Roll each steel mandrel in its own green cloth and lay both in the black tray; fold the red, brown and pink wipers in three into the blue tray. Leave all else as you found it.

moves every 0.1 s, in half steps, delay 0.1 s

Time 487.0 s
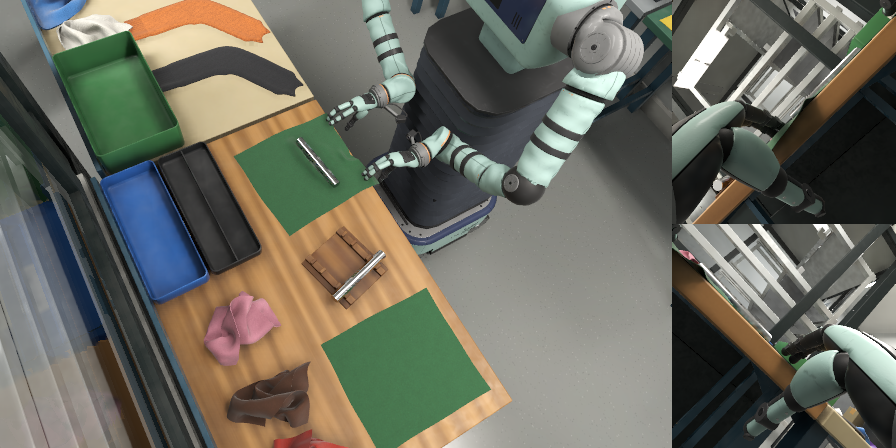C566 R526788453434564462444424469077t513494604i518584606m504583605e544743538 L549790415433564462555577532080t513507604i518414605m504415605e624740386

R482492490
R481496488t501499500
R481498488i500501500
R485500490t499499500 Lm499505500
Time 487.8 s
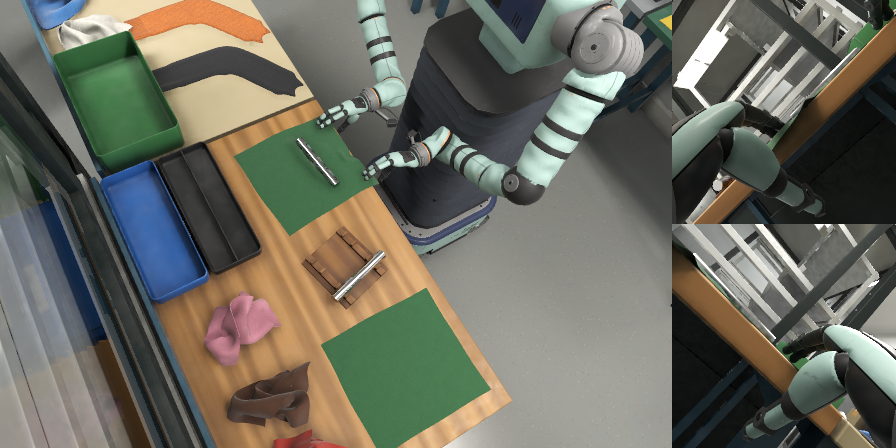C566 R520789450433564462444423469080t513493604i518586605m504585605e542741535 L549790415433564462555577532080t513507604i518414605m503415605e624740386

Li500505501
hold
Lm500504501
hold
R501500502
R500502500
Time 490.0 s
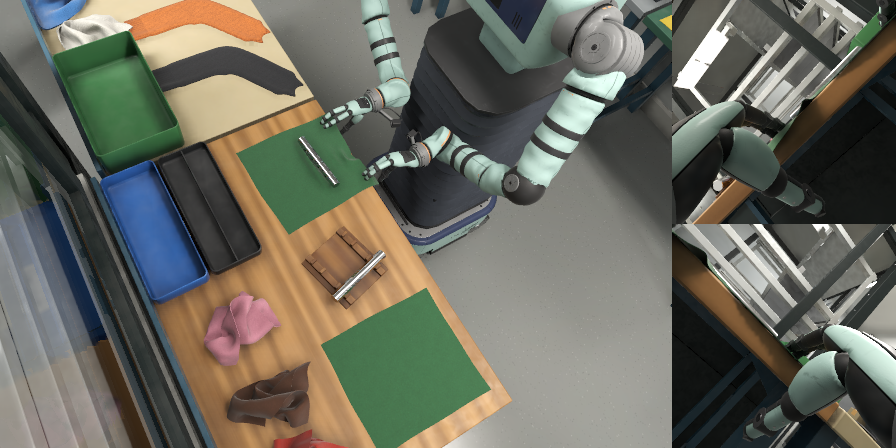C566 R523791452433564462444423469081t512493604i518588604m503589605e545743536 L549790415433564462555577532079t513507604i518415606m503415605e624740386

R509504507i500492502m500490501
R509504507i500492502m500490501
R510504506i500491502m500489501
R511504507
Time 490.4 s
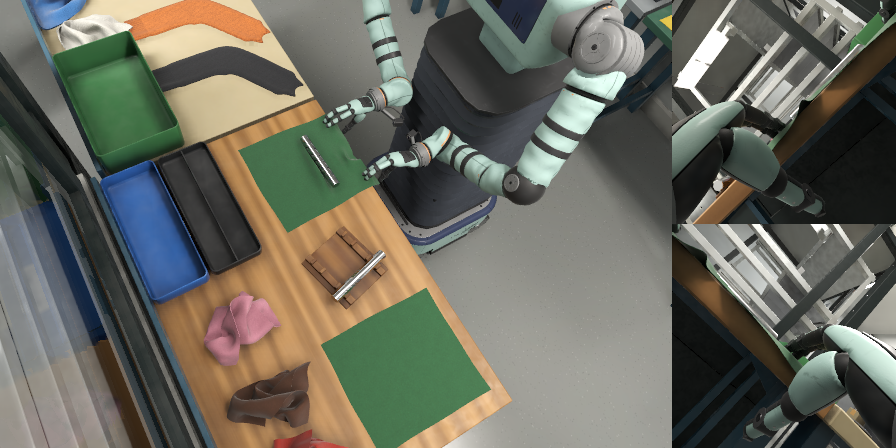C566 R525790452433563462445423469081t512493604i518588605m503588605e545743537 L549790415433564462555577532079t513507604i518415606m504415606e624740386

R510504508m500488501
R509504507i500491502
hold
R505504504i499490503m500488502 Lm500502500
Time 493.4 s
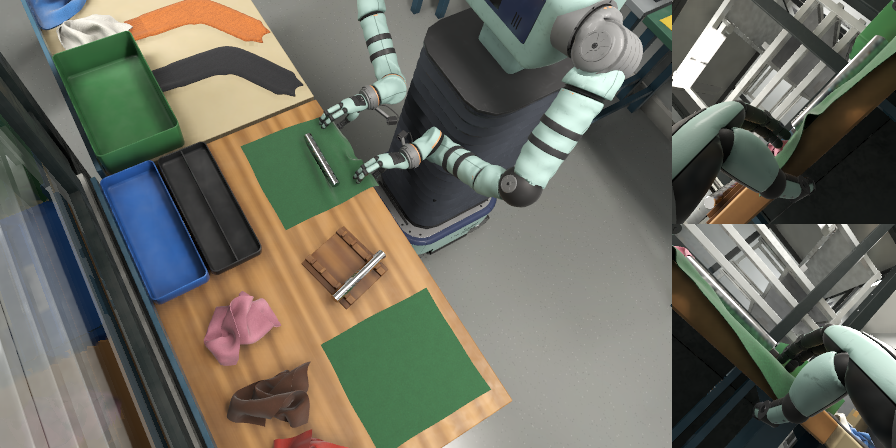C566 R519786449434565463443424468047t513509605i518569606m504568605e542741537 L541785410434565462556576532047t513491605i518430606m503431605e620736383

R503494501t500504500i500495500m500496500 L503494501t500496500m500505500
R504494502t500501500i500499500m500499500 L504494502t500499500i500501500m500501500
R505492504t500505499i500496499m500497499 L507492503t500493499i500504499m500503499
R507492503t500501500i500497500m500497500e495496499 L507492503t500499500i500503500m500502500e496496498
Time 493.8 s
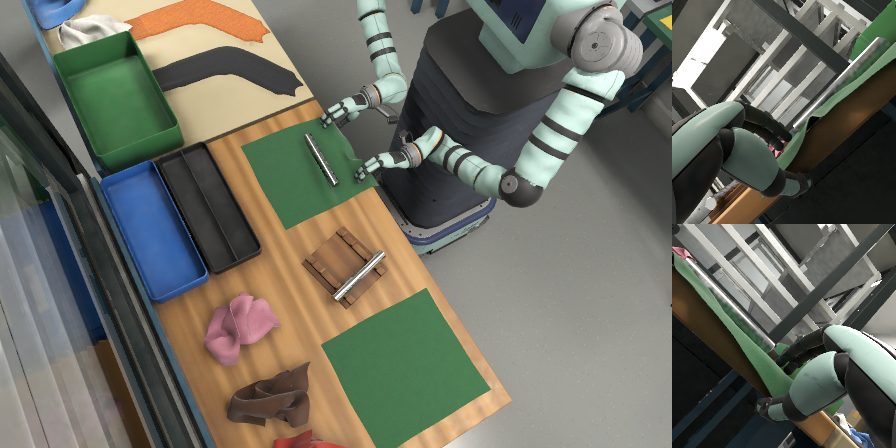C566 R520785450434565463443424468040t513513605i518565606m504565605e542741537 L541784411434565462556576532039t513486605i518434606m503435605e621736383

R507494503t500504500i500495500m500495500 L507494503t500496500i500505500m500505500
R508494505t500504500 L507494503t500499500i500501500m500500501
R508494505i500496500m500496500 L508494505t500493499i500504500m500502500
R507494503t500504500 L508494505t500499500i500502500m500502500
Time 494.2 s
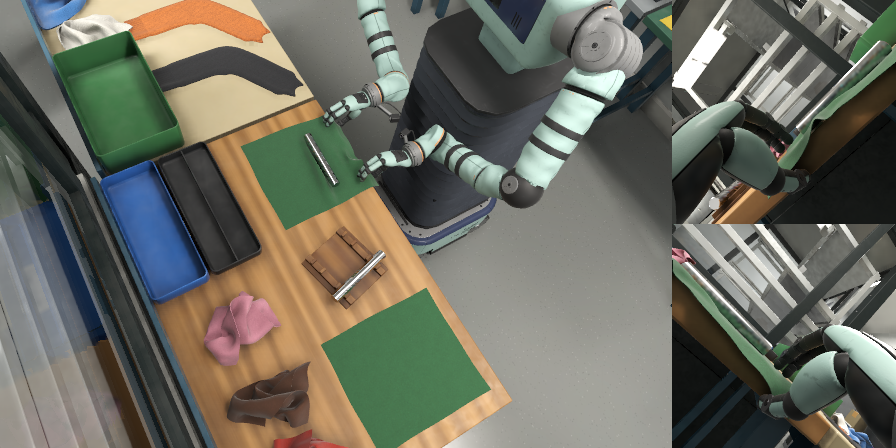C566 R521784450434565463443424468030t513517604i518560605m504560605e541740538 L543783411434565462556576532032t513482604i518438605m503438605e621735382

R507494503t500504500i500496500m500496500 L507494503t500497500i500505500m500505500
R507494503t500504500 L507494503t500497500i500504500m500505500
R507494503t500504500i500496500m500496500 Li500505500m500505500
R504494502t500502500i500499500m500499500 L504494502t500497500i500504500m500504500
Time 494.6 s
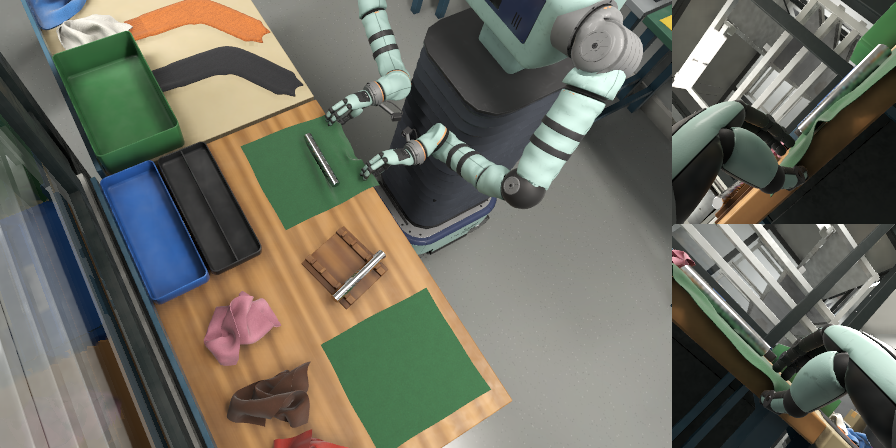C566 R522783451434565463443424468022t513521604i518556605m504556605e542741539 L544783412434565462556576532023t513478604i518443605m503443605e621735382

R504494502t501507498i500494498m500497499 L504494502t499497500i500505500m500505500
R504494502t501514496i500490497m500495498 L504494502t499497500i500503500
Rt501517494i500488496m500494498 L504494502t500497500i500504500m500504500
R503494501t501513496m500495499 L503494501t500496500
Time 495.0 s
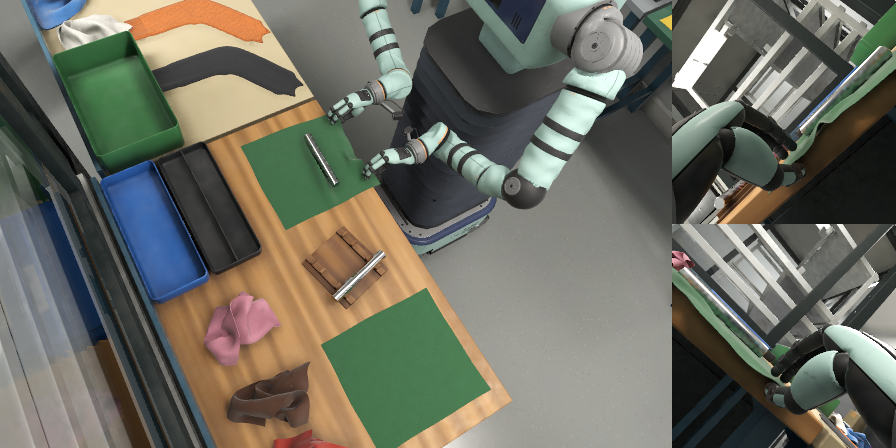C566 R523783451434565463443424468005t514532602i518547603m504551604e542741539 L544782412434565462556576532014t513475604i518448605m503448605e622735382

Ri499494498m500496499 L500494500t500496500i500504500m500504500
R501496502t501507498i499494498 L500494500t500496500
R501494502i499493498m500497500 L501494502t500496500i500506500m500506500
Rt501508497i500492497 Lt500496500i500506500m500506500
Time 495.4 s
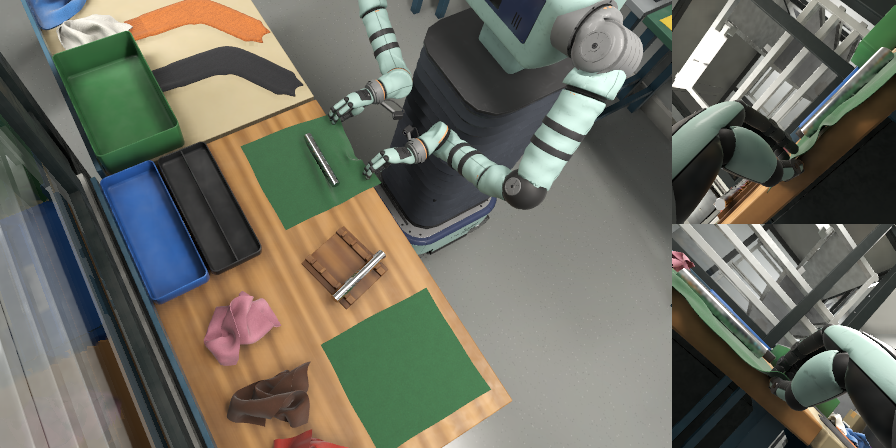C566 R523782451434565463443424468000t513536601i517546603m504547603e542740539 L544781412434565462556576532006t513470604i518452606m503452606e622735381

Ri500491497m500498500 L503496501t500496500i500506499m500506499
Rt501509497i500491497m500498499 L503496501t500496500i500507498m500506499
Ri499491497m500498499 Lt500495500m500505500
Rt502510496m500497499 Lt500494500
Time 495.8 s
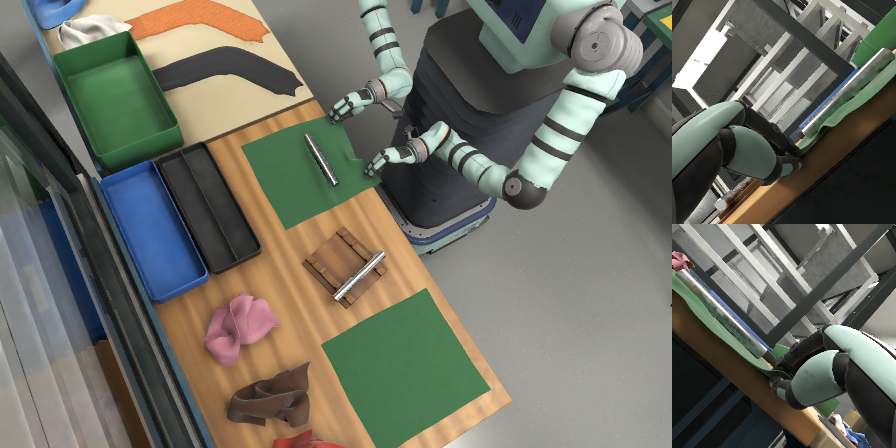C566 R523782451434565463443424468000t513537601i518545604m504545603e542740539 L544781412434565462556576532000t513468605i518457606m503459605e622735381

Ri499490496 Lt500493499
Lt501491497i499505498m501504498
Lt502484494i498511496m501507496
Lt503477490i498515493m501509495
Rt502511496 Lm501509495
hold
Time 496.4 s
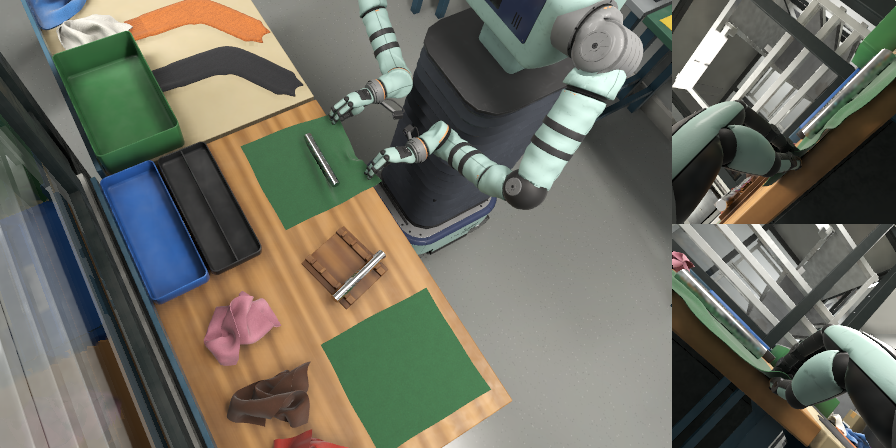C566 R523782451434565463443424468000t512536602i517545604m503544603e542740539 L544781412434564462556577532000t512465605i517458605m503460606e622735381

Rm500497499
Ri500489496 Lt503479491
hold
Rt502511495
Rt502512495i498489495m501496499
hold
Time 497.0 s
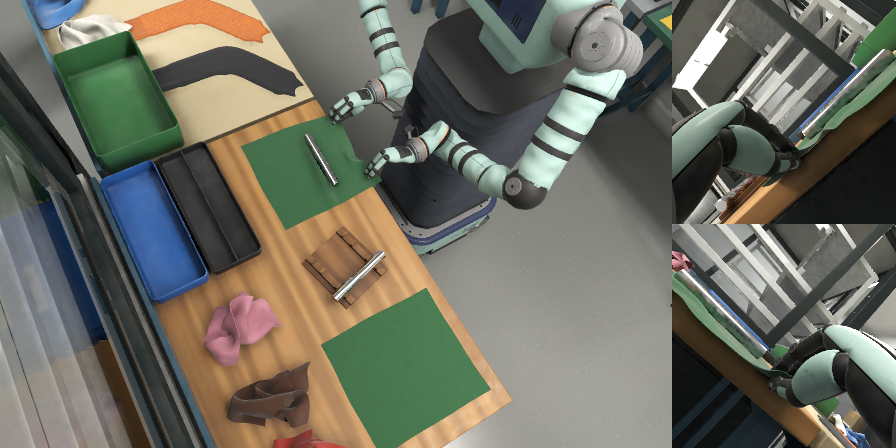C566 R523782451434565462443424468000t513537602i519544605m503544603e542740539 L544781412434564462556577532000t512465605i517458605m502460606e622735381

R500496500
R500492500 L502496499501500497500
R500486500502500499500i500488495 L502492499502500496500
R500480500502500496500 L499486498504500495500
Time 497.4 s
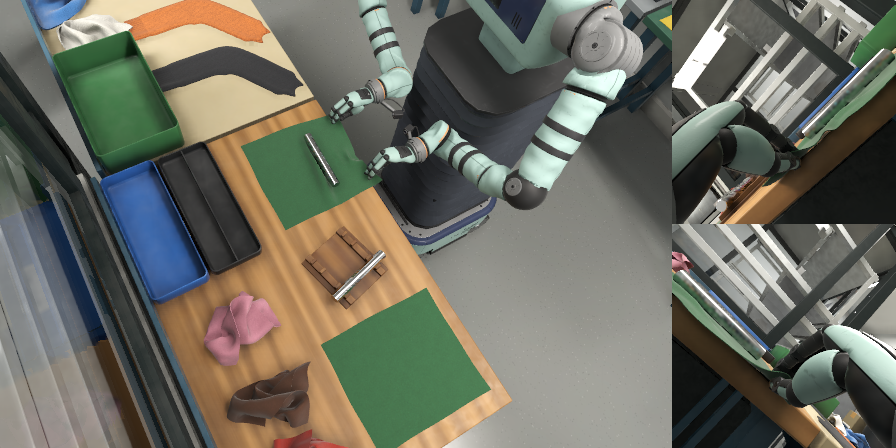C566 R522781451434566463443425468000t512537602i517545605m504543604e541740540 L544780412434565462557576532000t512465605i517458605m502461606e622735381

R497476499503500493500 L498480497503500493500
R493474497503500493500 L498476497504500491500
R493472497505500492500 L495474496506500490500
R491470496507500489500e477480500 L491472493509500488500e488474479
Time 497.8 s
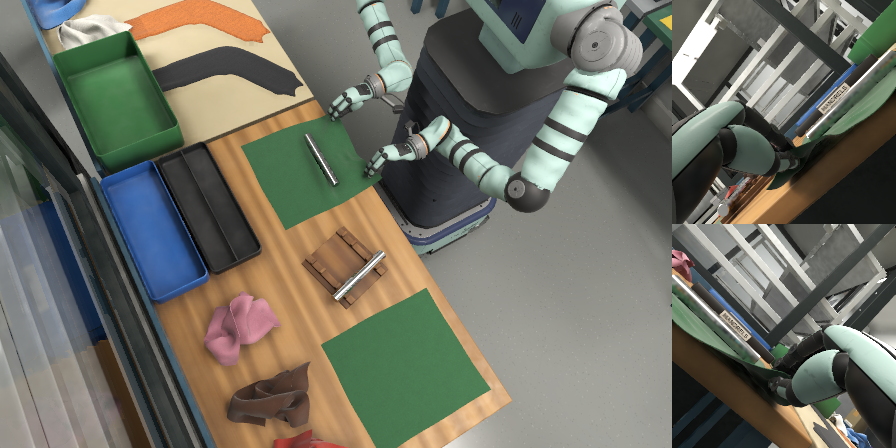C566 R521776451438570464439428466000t513536602i518544605m504543604e539738541 L544777411438570464561571534000t511464605i517457606m502461606e622733378

R487470494508500486500 L489470493508500486500e485470479
R482470492510500485500 L487470489509500483500e487470478
R482472492510500482500 L484472489510500482500e486470480
R482476490512500481500 L483476487510500482500e484470481
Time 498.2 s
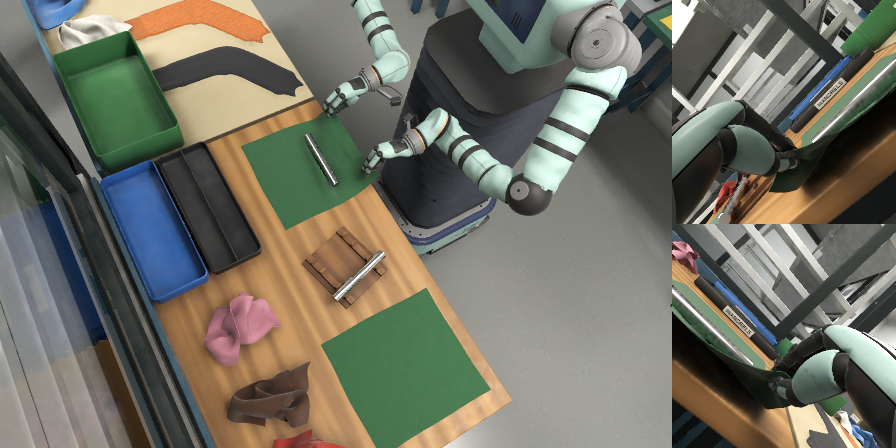C566 R518771450446578469432438461000t513536602i518544605m504543604e534734541 L541771409447579470569561539000t511463604i517457606m502461606e619727374

R480478491512500481500t502513495 L481476488512500481500e483468482
R478478490511500479500 L480478486512500481500e483466482
R477478488513500478500 L477480485513500478500
R476480487513500478500t502513494m500496498 L477482485513500476500
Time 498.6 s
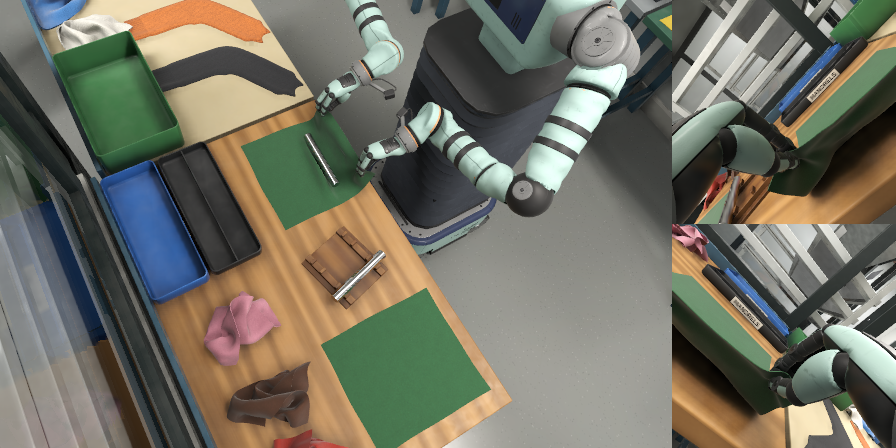C566 R514767447459588477424453456000t513537603i518544605m504543604e529729540 L537768407459588477577547544000t511464604i517457606m502460606e616720370

R474480488512500477500 L476482484513500476500
R474482488513500476500 L476482484515500477500
R473486486515500475500 L476484484513500476500
R475488485515500475500 L476488484513500476500e472458496
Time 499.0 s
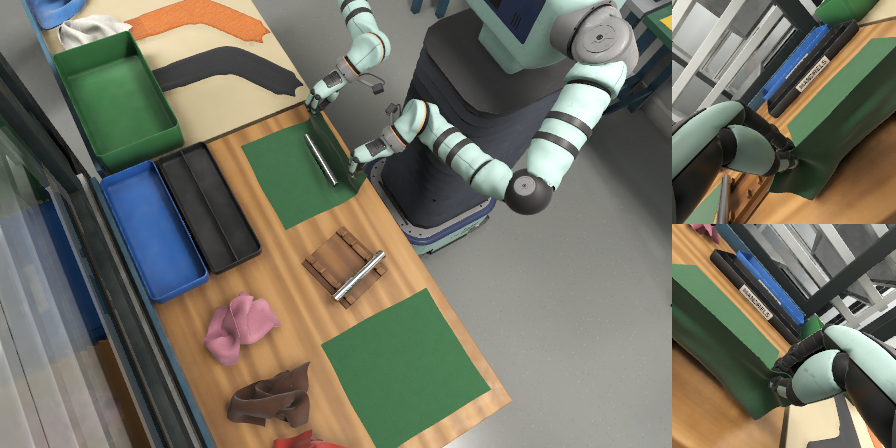C566 R508764445476596486417472452000t513537603i518544605m504543604e524724536 L532765403477596487584527548000t510463604i517458605m502460606e612712367

R476490487513500476500 L476492484513500476500
R477494488513502478500 L477494485515500477500
R477498488515500477500 L478498487515500477500
R477500488515500477500e483472468 L478500487512500477500
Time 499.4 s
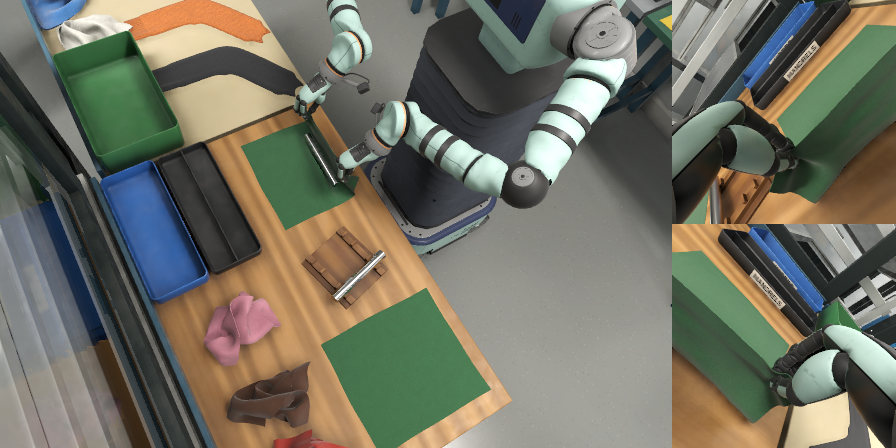C566 R503764442494600497413493451000t513537602i518544605m504543604e521718531 L527764400495600497587506549000t510463604i517458605m502460606e606704367

R477502488512500477500 L477502485512500477500
R477506488512500477500 L478506487513500476500
R478506487515500477500 L480506486515500477500
R479508489515500477500 L481506488513500478500
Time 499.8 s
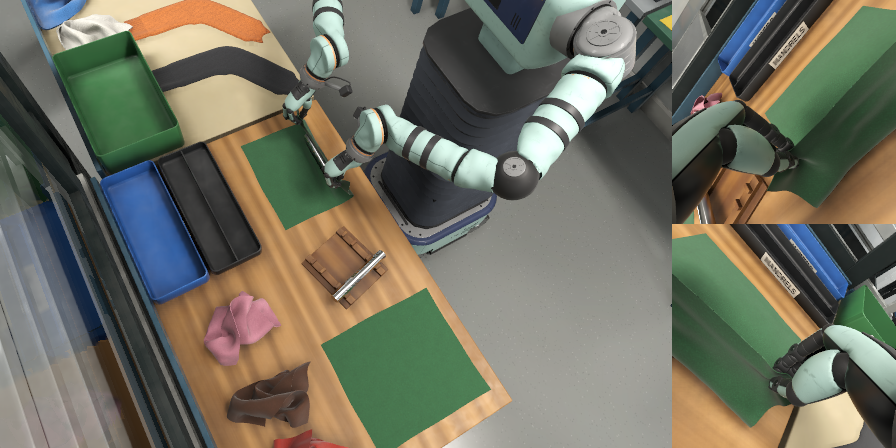C566 R498765439512599507414514451000t513537602i519544605m504543604e518713524 L522766398513599507586485549000t510463604i517458605m502460606e600701369

R480510491513500478500 L483510487513500478500
R483512491513500478500 L484514489512500477500
R483516491513500478500 L485516490512500477500
R484518493511500479500 L488518491511500479500
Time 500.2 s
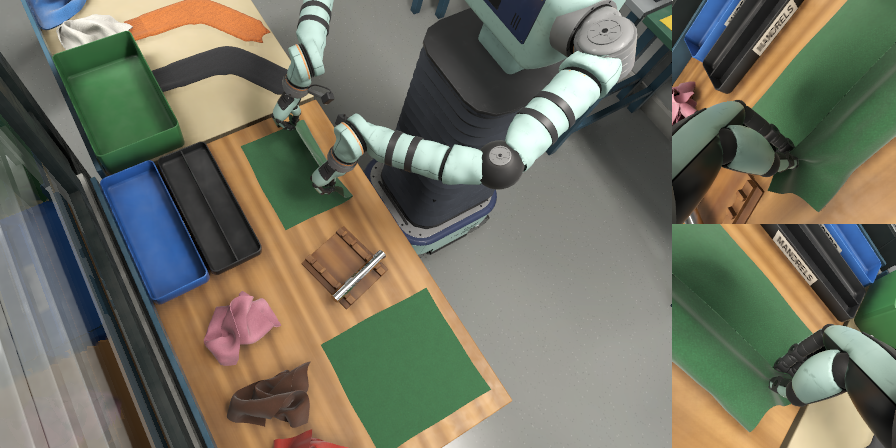C566 R495768437529594517418534453000t513537602i519544605m504543604e518710514 L518769396530594517582466546000t510463604i517459605m501459607e594700374

R488516495509500483500 L490516492510500485500
R493514497507500489500 L494512494507500489500
R497508499506500494500 L498508497502500492500
R499502503
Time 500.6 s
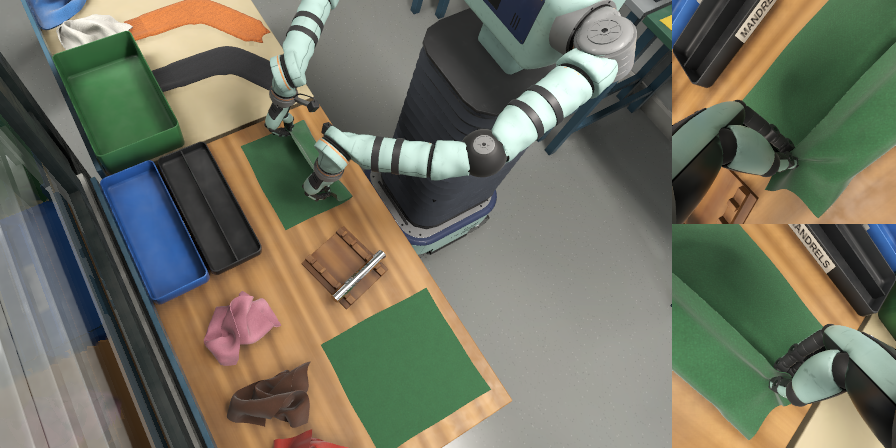C566 R492772435540589523423546456000t513537602i519544605m504543604e520710505 L516773394541588523577453543000t510463604i517459605m501459607e588702382

L503498501500500500500
R502498503500500500500
hold
R501496502
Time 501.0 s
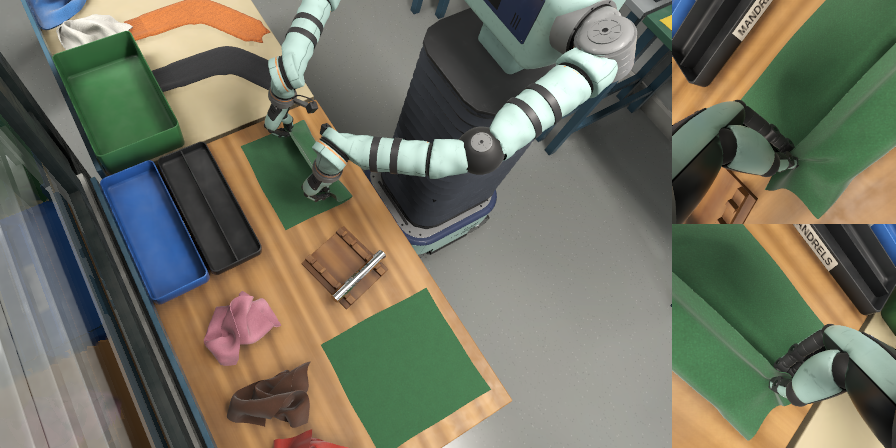C566 R492773435541588523424547456000t513537602i519544605m504543604e521710504 L516773394541588524576452543000t510463604i517459605m501459607e587703383

L503498501
R501500502499500503500 L503500501498500501500
R501502502499500505500 L503502501496500505500
R501504502495502508500 L503504501493500509500
R501508502493502511500 L503506501493500511500
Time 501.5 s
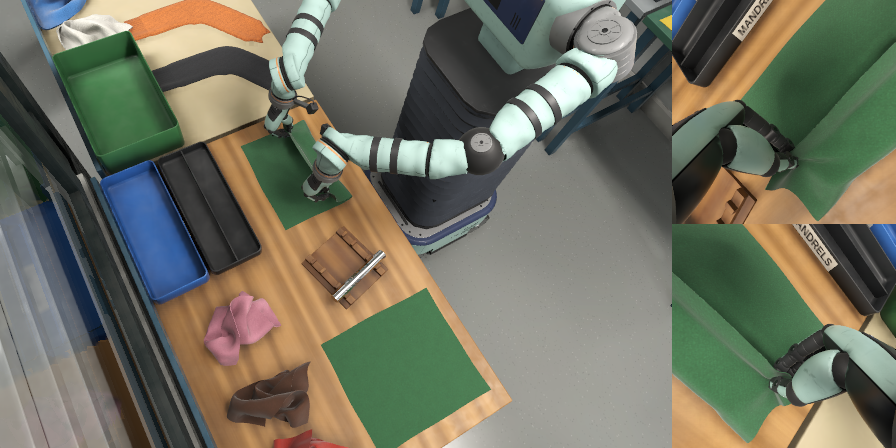C566 R492773435539589523423545456000t513537602i519544605m504543604e521710504 L515774394540589523577454544000t510463604i517459605m501459607e587703383

R502510503492500514500 L503508501492500514500
R502508503492500514500 L504508502493500516500
R504508502492500514500 L504508502492500514500
R504506502492500514500 L505506501492500514500
